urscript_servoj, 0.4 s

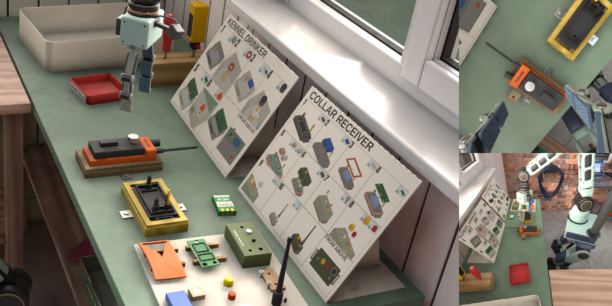R joints -20 11 0 116 0 54 38, 406 135 1000, -1 0 -100, -32 -95 1, 96. Torso joints 340. Base. Camera 415 -1330 1697, 12 87 -49, 99 -7 13
servoj([-0.3538, 0.1896, -0.0080, 2.0241, 0.0001, 0.9370, 0.6703])
rq_move(77)
set_torso([0.340])
set_base([0.000, 0.000, 0.0000])

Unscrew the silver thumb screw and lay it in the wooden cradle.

servoj([-0.4042, 0.3186, -0.0352, 2.0766, 0.0196, 0.7457, 0.9579])
rq_move(165)
